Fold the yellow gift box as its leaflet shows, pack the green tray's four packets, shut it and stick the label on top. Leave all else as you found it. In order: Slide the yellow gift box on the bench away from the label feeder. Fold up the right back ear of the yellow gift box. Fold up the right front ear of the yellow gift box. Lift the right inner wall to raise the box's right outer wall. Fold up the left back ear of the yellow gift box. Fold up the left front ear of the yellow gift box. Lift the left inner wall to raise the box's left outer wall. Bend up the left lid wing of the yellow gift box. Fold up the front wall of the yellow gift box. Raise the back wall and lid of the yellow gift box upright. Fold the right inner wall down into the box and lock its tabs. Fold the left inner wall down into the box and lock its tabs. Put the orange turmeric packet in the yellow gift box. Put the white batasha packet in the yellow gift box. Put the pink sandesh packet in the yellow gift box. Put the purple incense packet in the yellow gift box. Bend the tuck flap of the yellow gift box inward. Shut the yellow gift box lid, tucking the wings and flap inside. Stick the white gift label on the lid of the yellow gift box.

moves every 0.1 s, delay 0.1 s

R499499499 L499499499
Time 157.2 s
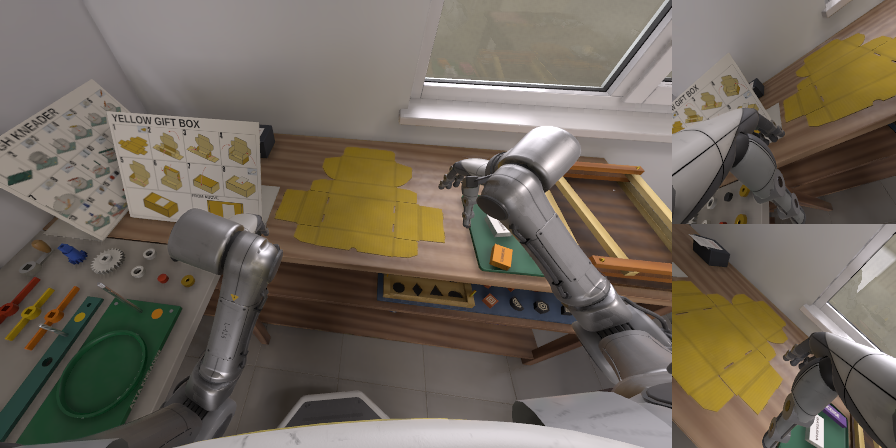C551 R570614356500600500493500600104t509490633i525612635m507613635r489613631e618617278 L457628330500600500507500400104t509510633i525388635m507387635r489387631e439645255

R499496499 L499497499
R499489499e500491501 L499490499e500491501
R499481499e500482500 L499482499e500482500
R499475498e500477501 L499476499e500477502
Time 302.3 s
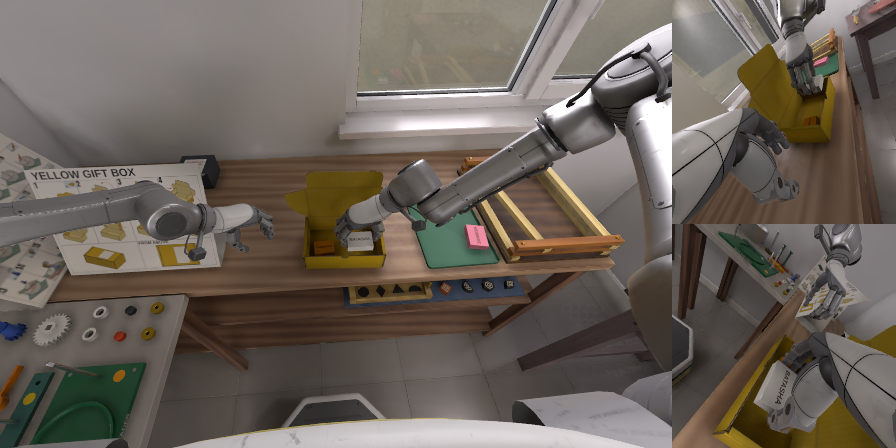C551 R517649354500600509400500494065t512511634i525592636m506592635r488591631e599536329 L450641348511599509423514437049t513482634i525417635m507417635r489416631e360563283

Rt498513499
Rt498513499
Rt498513499r500497500
R500500500t498513499
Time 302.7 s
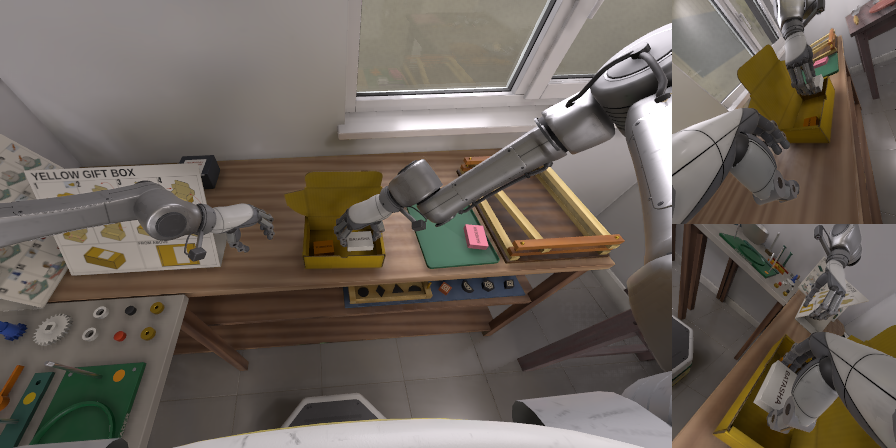C551 R517649354499600509400500494065t512511634i525592636m506592635r489591631e598536329 L450641348511599509423514437049t513482634i525417635m507417635r489416631e359563283

Rt498513499
Rt498513499
Rt498513499
Rt498513499
R500501499t498513499
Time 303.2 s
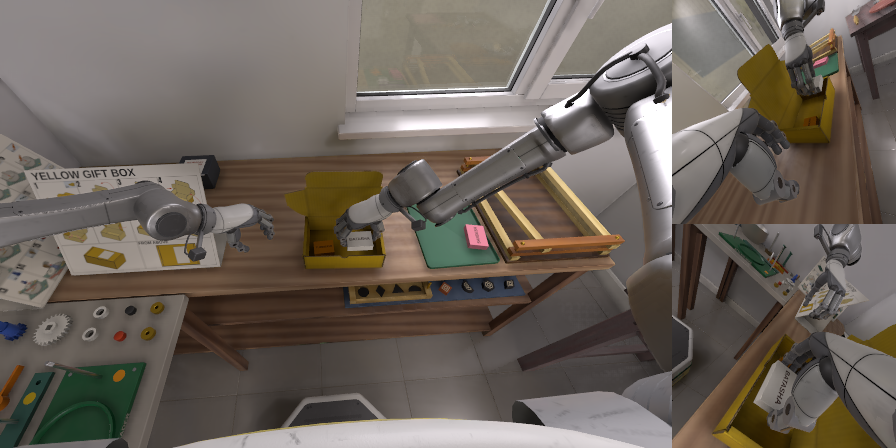C551 R517649355499600509400500494065t512511634i525592636m506592635r489591631e598537329 L450641348511599509423514437049t513482634i525417635m507417635r489416631e359563283

R497509500500502500500t498513499
R495518500500505500500t498513499
R496524500t498513499
R499526500t498513499
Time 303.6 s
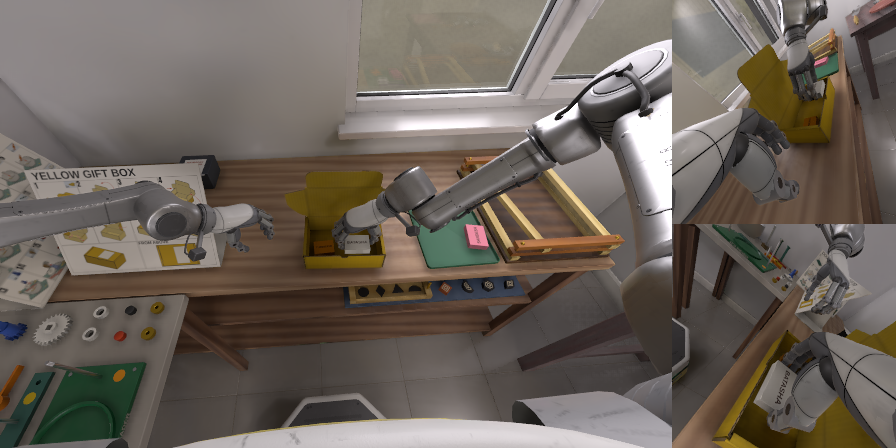C551 R515655355500600508400500498065t512511634i525592636m506592635r489591631e598542329 L450641348511599509423514437049t513482634i525417635m507417635r489416631e359563283

R500528499t498513499
R500528498t498513499
R501522498501501500500t498513499
R500514499t498510500i500495500m500497500r500498500
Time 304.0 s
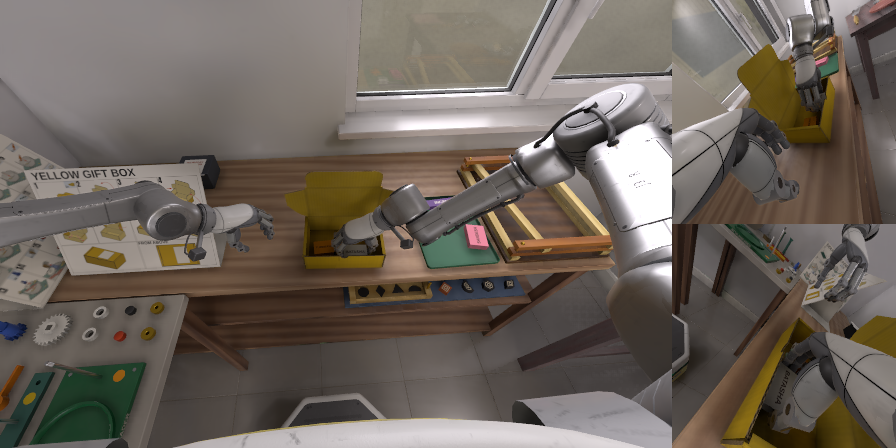C551 R515667355500600508400500498065t512511634i525592636m506592635r489591631e597554330 L450641348511599509423514437049t513482634i525417635m507417635r489416631e359563283

R501507499t499503500i500498500m500499500r500499500
Rt500499500i500501500m500501500r500501500
hold
Ri500501500m500501500r500501500
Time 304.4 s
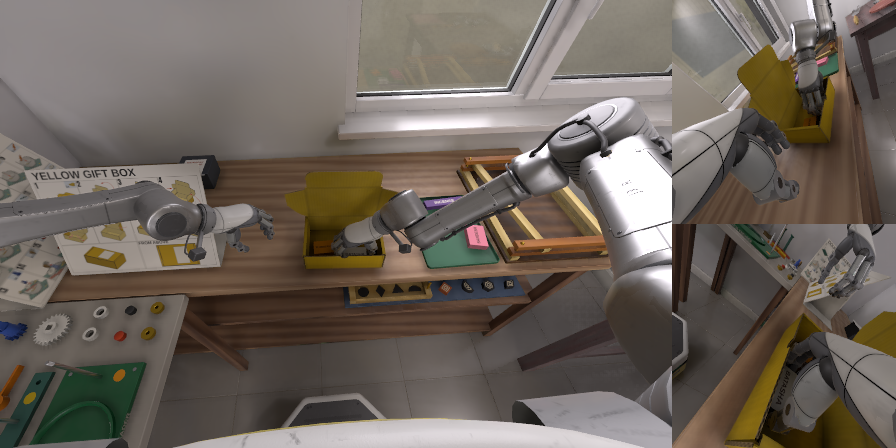C551 R515670355500600509400500499068t512509634i525593636m506593635r489592631e598558329 L450641348511599509423514437049t513482634i525417635m507417635r489416631e359563283

Rt500499500i500501500m500501500r500501500
Rt500497500i500504500m500504500r500503500
Rt499496500i500505500m500504500r500504500
Rt500497500i500505500
R500499499t500499500i500504500m500501500
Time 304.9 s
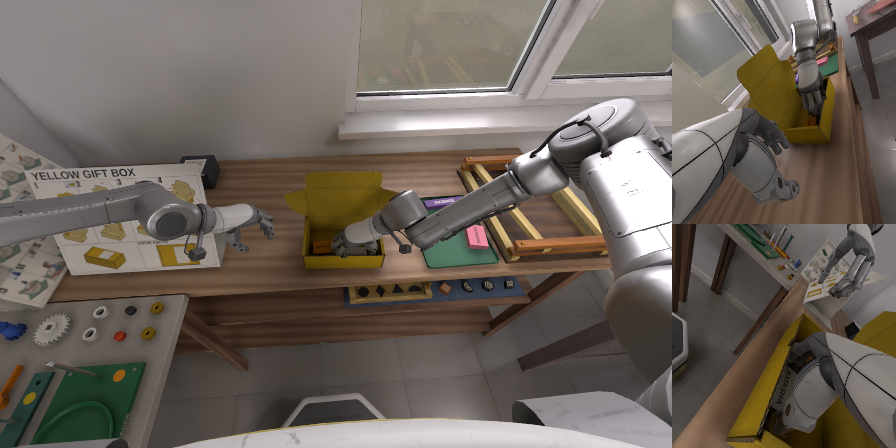C551 R515670355500600509400500499074t511506634i525596636m506597635r489595631e598559329 L450641348511599509423514437049t513482634i525417635m507417635r489416631e359563283

hold
Rt500499500i500501500r500501500
Ri500498500
R501498499
R501494499i500498500
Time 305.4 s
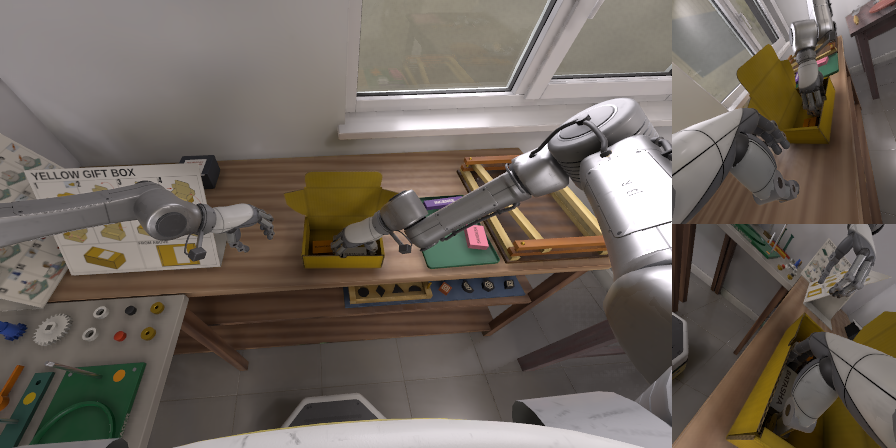C551 R515670355500600509400500499077t511504634i525599636m506597635r488598631e598558329 L450641348511599509423514437049t513482634i525417635m507417635r489416631e359563283

R500477499
R500459499
R501455499
R502462498
